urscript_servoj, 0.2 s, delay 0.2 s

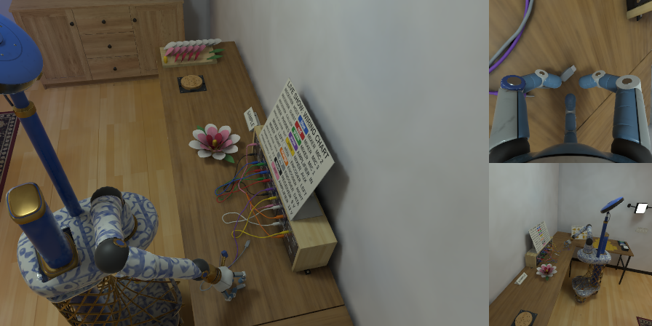R joints 104 62 51 116 79 -12 -88, 384 -393 43, 56 -14 -82, 20 -94 29, 29, tips 0 -24 132, 20 11 132, -19 11 132. Torso joints 590. Base. Camera 27 -902 1430, 38 56 -74, 86 -51 5
servoj([1.8208, 1.0753, 0.8928, 2.0247, 1.3857, -0.2053, -1.5306])
rq_move(203)
set_thumb([0.000, -0.024, 0.132])
set_index([0.020, 0.011, 0.132])
set_middle([-0.019, 0.011, 0.132])
set_torso([0.590])
set_base([0.000, 0.000, 0.0000])

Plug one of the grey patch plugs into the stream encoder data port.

servoj([1.8150, 1.1233, 0.8950, 2.0037, 1.3123, -0.2275, -1.4856])
rq_move(212)
set_thumb([0.000, -0.022, 0.132])
set_index([0.019, 0.011, 0.133])
set_middle([-0.019, 0.011, 0.133])
set_base([0.000, 0.000, -0.0001])
